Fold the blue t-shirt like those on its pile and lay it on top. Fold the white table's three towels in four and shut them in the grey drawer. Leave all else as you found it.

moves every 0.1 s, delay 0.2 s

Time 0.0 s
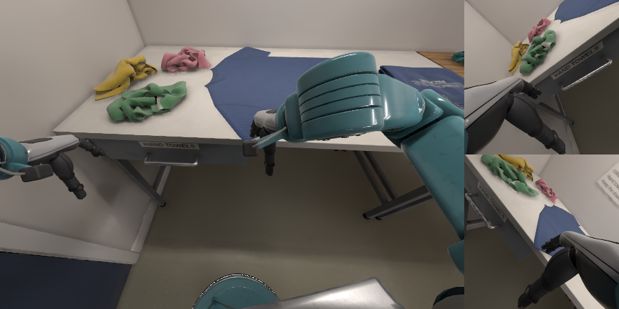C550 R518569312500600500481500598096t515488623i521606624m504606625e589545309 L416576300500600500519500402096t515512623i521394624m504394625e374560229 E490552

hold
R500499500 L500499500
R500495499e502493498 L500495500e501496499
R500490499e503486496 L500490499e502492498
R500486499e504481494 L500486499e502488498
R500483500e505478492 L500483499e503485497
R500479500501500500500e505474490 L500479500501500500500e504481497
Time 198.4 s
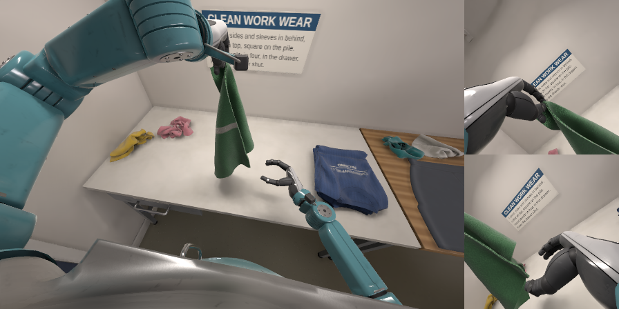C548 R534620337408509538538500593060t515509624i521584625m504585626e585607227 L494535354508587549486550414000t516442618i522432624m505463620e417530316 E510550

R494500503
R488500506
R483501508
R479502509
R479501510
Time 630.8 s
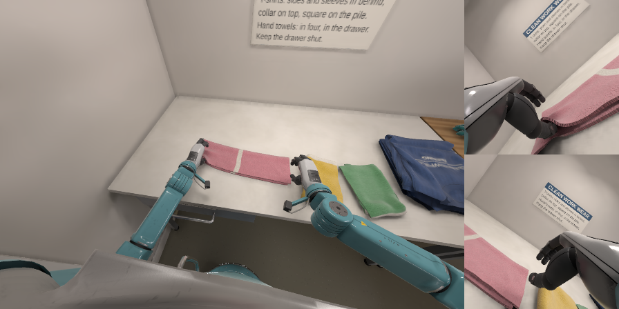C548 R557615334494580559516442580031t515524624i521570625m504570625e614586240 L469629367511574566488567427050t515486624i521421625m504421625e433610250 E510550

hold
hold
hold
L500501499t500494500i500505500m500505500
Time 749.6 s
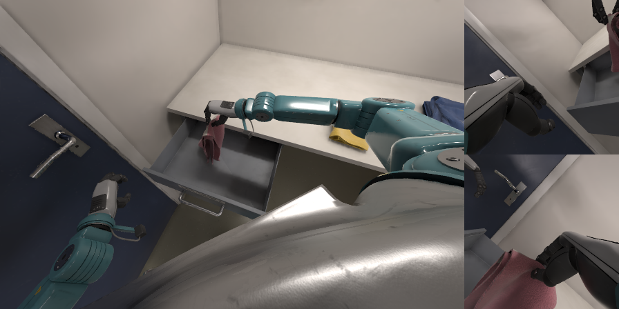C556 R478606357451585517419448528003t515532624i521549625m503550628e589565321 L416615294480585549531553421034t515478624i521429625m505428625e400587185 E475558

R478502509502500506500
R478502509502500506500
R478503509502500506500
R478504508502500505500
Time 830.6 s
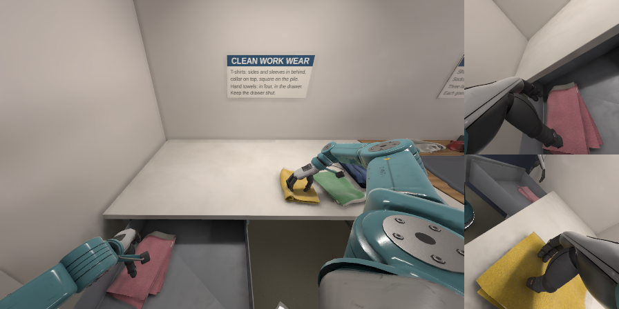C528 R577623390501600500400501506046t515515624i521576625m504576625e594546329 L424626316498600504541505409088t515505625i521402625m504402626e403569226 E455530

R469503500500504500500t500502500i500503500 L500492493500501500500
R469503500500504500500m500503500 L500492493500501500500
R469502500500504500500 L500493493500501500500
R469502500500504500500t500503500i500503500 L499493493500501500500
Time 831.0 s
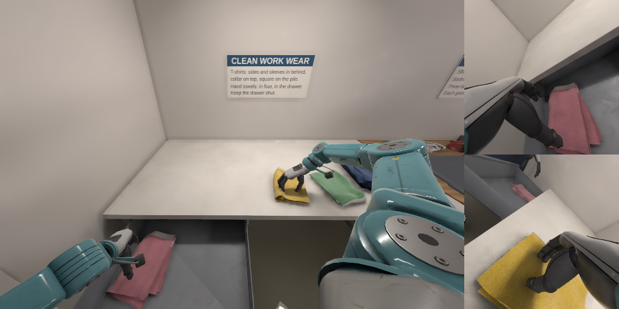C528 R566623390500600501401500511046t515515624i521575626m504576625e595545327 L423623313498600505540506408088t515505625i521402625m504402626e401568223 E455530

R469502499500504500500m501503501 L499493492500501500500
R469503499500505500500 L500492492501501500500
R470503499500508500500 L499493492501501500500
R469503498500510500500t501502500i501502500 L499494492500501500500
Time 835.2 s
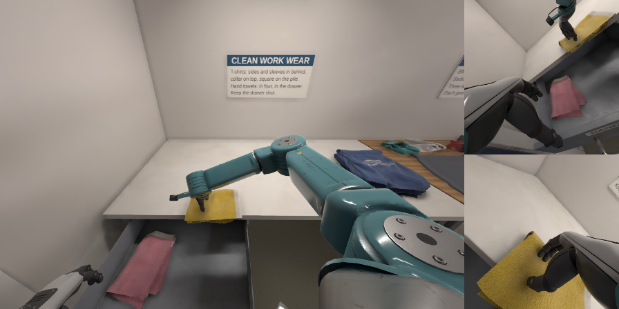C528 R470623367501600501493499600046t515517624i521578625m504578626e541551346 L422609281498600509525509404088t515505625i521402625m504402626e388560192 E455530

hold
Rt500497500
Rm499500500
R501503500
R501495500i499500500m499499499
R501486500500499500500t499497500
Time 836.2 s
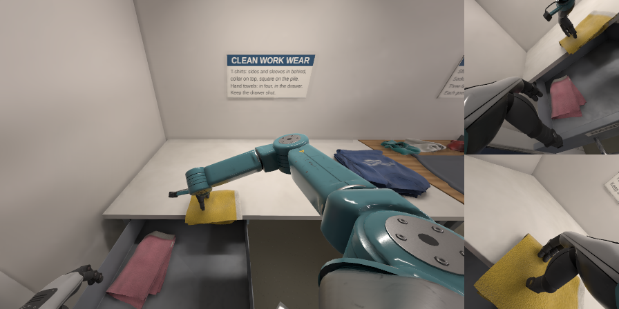C528 R471618366500600500496500600048t516514624i521578625m503577625e542549346 L422609280498600509525509404088t515505625i521402625m504402626e388560191 E455530

hold
L500500500
hold
hold
R493499494500497500500t500495500i500505500m500506500
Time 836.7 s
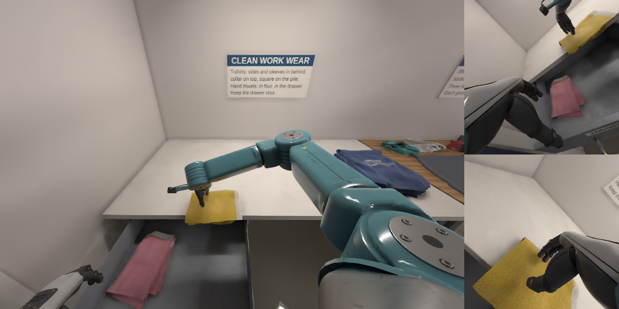C528 R470615366501600500495500600047t515516624i521578625m504577626e542547346 L422609280498600509525509404088t515505625i521402625m504402626e388560191 E455530

R485498487500493500500t500489500i500511500m500512500
R475498480500489500500t500484500i500516500m500517500
R469499475500486500500t500484500i500515500m500515500
R467499473500485500500e477499498
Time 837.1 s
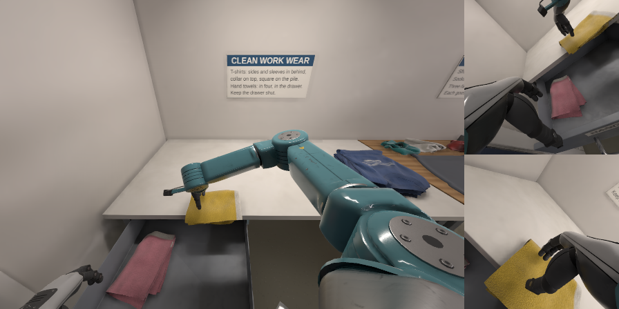C528 R466614362501600500488500599060t515510625i521585626m504585626e541547346 L422609280498600509525509404088t515505625i521402625m504402626e388560191 E455530

R467499474500484500500e477498497
R468499475500485500500e477499496
R469502476500486500500e477501495
R468507476500488500500
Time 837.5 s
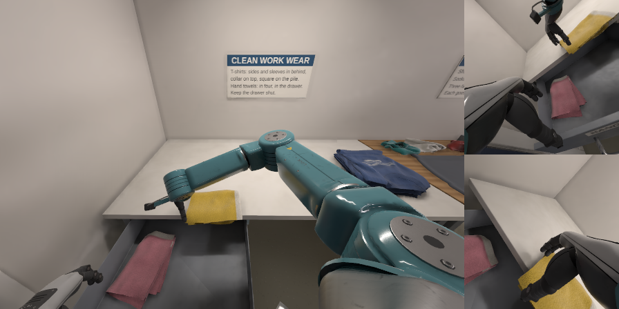C528 R452613351501600500466500594086t515496624i521597625m504597626e531547345 L422609280498600509525509404088t515505625i521402625m504402626e388560191 E455530

R466512475500489500500
R465517475499490501500
R466523475500491501500
R469527477500491500500e471514484
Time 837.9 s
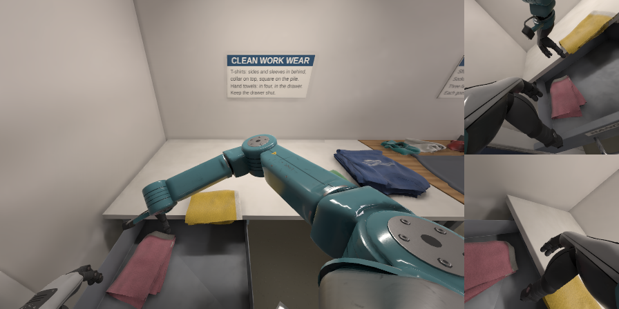C528 R439617340501600501450500587086t515496624i521597625m504597626e520549342 L422609280498600508525509404088t515505625i521402625m504402626e388560191 E455530

R471529479500490500500e474514484
R476529483500490501500e481516486
R481530486500490501500e485518487
R486530490500493501500e488517487
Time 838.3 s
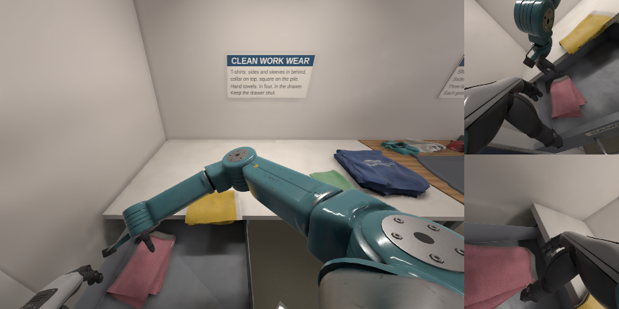C528 R426629330501600500439501579086t515496624i521597625m504597626e507555335 L422609281498600508525509404088t515505625i521402625m504402626e388560192 E455530

R489531493500496500500
R492532495500498500500
R494532496500498501500
R497528497
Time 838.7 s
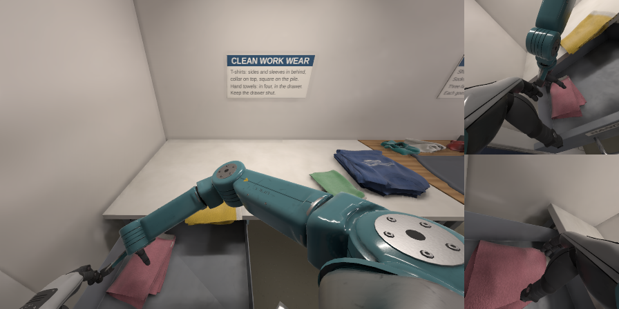C528 R420642326501600500432501573086t515496624i521597625m504597626e501563329 L422609281498600509525509404088t515505625i521402625m504402626e388560192 E455530

R499524498500499500500
R500521499
R500519500
R500517500e497507493
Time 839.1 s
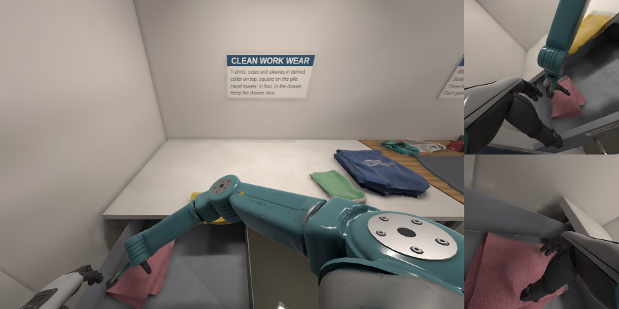C528 R419653325501600500430501572086t515496624i521597625m504597626e499571324 L422609281498600509525509404088t515505625i521402625m504402626e388560191 E455530

R500514500
R500510500
R500507500
Rt500501500m500501500
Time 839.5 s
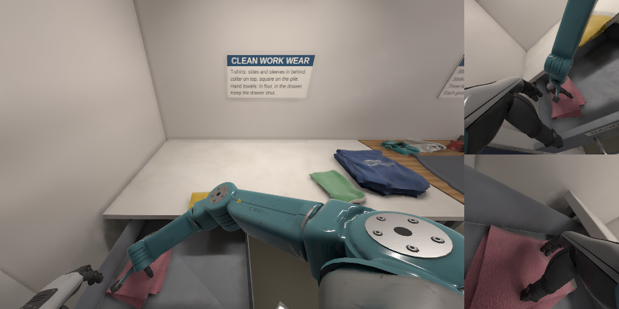C528 R418659325501600500430500572086t515496624i521597625m504596626e498574320 L422609281498600509525509404088t515505625i521402625m504402626e388560192 E455530

R501505500m500502500
Ri501501500
hold
Rt500502500m500502500
R502505500500499500500
R504505500499498500500
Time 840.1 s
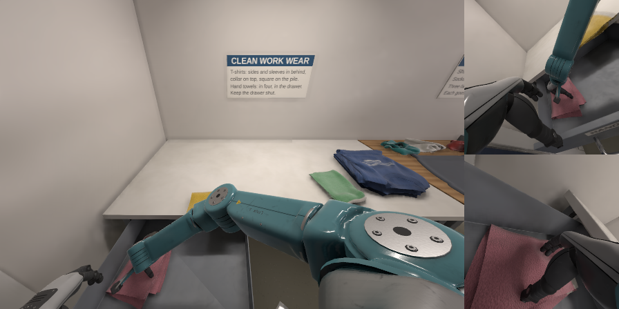C528 R418660326500600501430500572087t515495624i521597626m504597625e498575320 L422609281498600509525509404088t515505625i521402625m504402626e388560192 E455530

R506506500499496499500t500503501
R508506499499493499500t500502501
R511506499500490499500m500501501
R512506498499487499500m500500501
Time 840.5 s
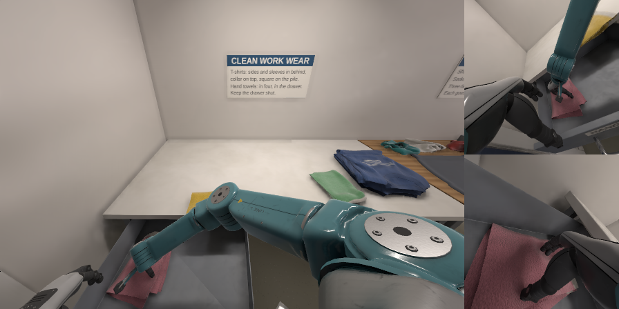C528 R419660325500600501428499570087t516497624i521598625m504598625e499575321 L422609281498600509525509404088t515505625i521402625m504402626e388560192 E455530

R512506497499485499500t498500500i500498500m500499501
R513506497499484499500t498499500m500498501
R513506496499484499500i500497500m500497501e510494510
R513506496499484499500t498498499m500497501
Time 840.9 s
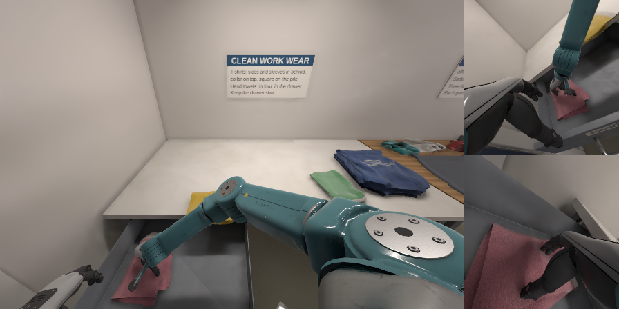C528 R423660325500600501416499554086t516498625i521599625m504600625e503573326 L422609281498600509525509404088t515505625i521402625m504402626e388560192 E455530

R512506496500484499500m500496501
R512506496500484499500t498498499i500498501
R512506496499484499500
R512506496499484498500t498498500m501497501
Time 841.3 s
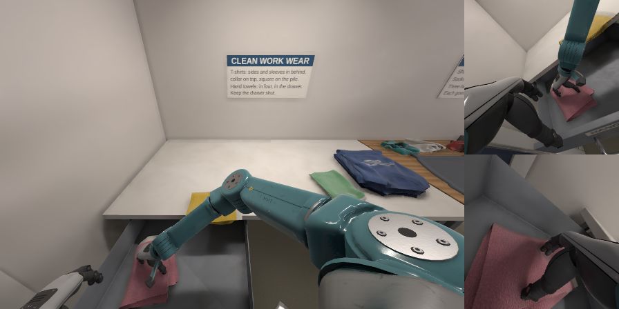C528 R427660323499600501406499534086t515497624i521598625m504599625e507570330 L422609281498600509525509404088t515505625i521402625m504402626e388560192 E455530

R512506496499484498500m501497500
R511506495499484499500
R511506495499484499500m501497500
R511506496499484498500
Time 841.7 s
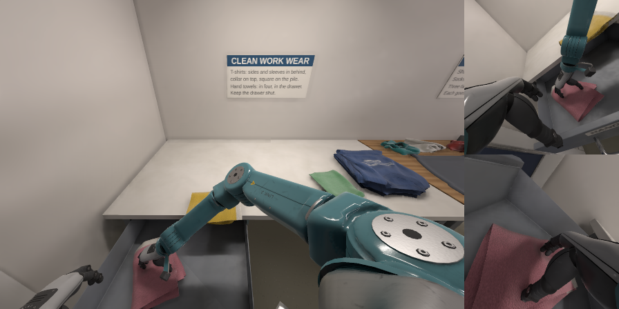C528 R430660322499600501401499511086t514496624i521597626m504598625e509567333 L422609281498600509525509404088t515505625i521402625m504402626e388560192 E455530

R511506496499484498500
R511506496500484498500t500499500
R511506497500484498500
R511506497499484499500i501500500m501498501
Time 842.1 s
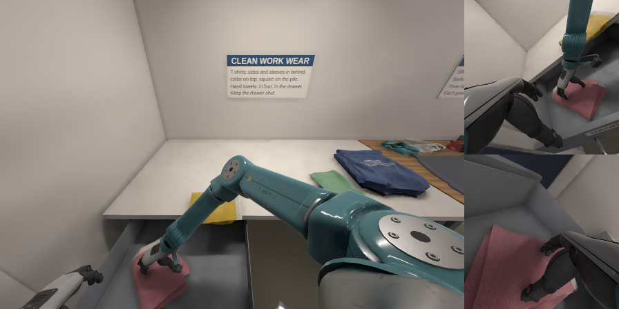C528 R434660321499600500401499489086t514496624i521596626m504597625e507561333 L422609281498600509525509404088t515505625i521402625m504402626e388560192 E455530

R510506497499484499500e488493494
R510506497500484498500e493498496
R510506496500483498500m501499501e497502497
R510506496500483498500e498504498
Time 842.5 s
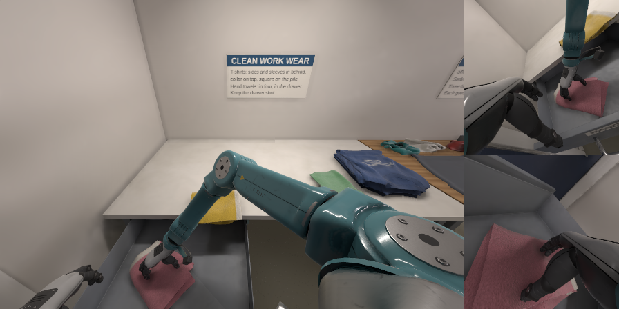C528 R436660320499600500405499469086t515496625i521596626m504597625e502556332 L422609281498600509525509404088t515505625i521402625m504402626e388560192 E455530

R510506496500484498500t500499499i500501499e498505498
R510506497500484498500
R509506497500485498500
R507506497500488498500
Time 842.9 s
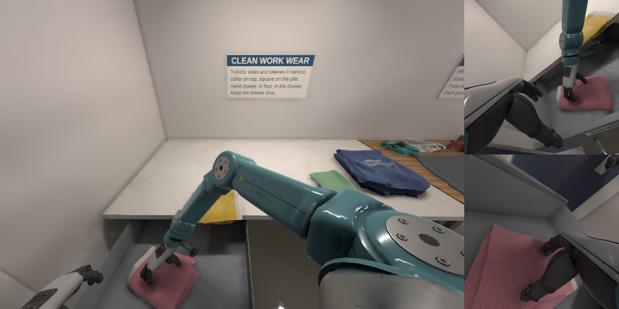C528 R439660318499600501414500448086t515496625i521597626m504597626e502556332 L422609280498600509525509404088t515505625i521402625m504402626e388560192 E455530

R506506498500493499500m501499500
R504506499500496499500
Ri501500500
Ri501500501
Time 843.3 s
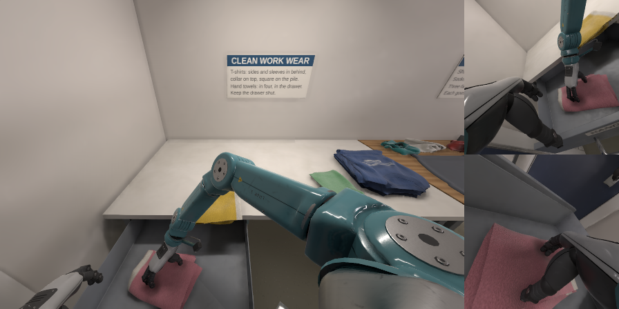C528 R441660318499600501424500435086t515496624i521597625m504597625e501556331 L422609281498600509525509404088t515505625i521402625m504402626e388560192 E455530

Rt500500501
R503505499
R503502499500500498500m501499501e502502501
R503498499i500501500
R503492499500501499500
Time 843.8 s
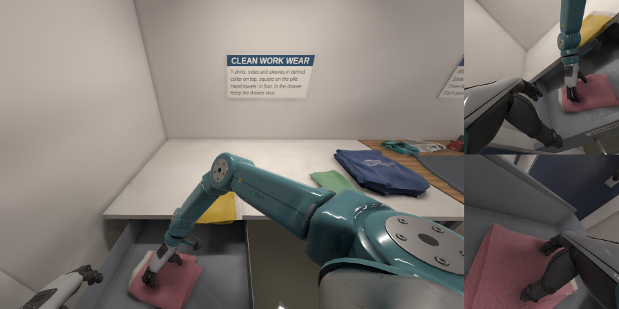C528 R441660318499600500425500434086t515496625i521597626m504597625e501556331 L422609281498600509525509404088t515505625i521402625m504402626e388560192 E455530

R502486500m500499500
R502484500500504500500t500504501i500497501m499498500
R503484500499507501500t500509501i499494501m499497500
R508484499499510502500t500511501i499493501
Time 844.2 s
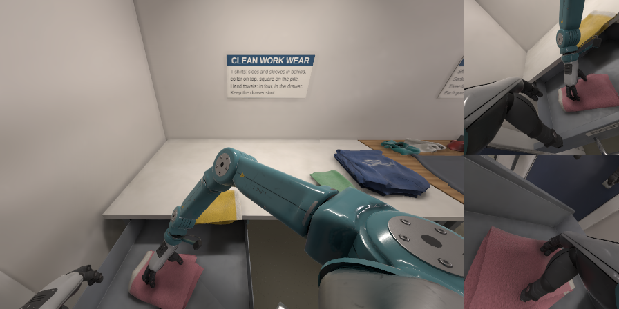C528 R442656317500600500424500435086t515496625i521598626m505597626e503553332 L422609280498600509525509404088t515505625i521402625m504402626e388560191 E455530

R511484499499513502500t500497499i500503499m500500499
R515485499499515503500i500505499m500503500
R519487498498515503500
R521488498498515503500m500502500
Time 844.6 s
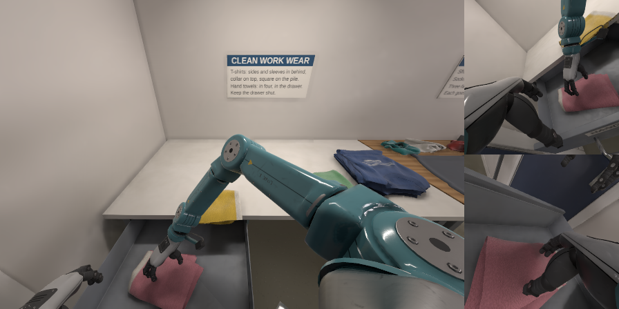C528 R445649317498600499415498447074t515504626i521592627m504594626e509546337 L422609280498600509525509404088t515505625i521402625m504402626e388560191 E455530

R522491498499515502500
R522495497499515502500
R521498497499515503500
R522500498499515504500
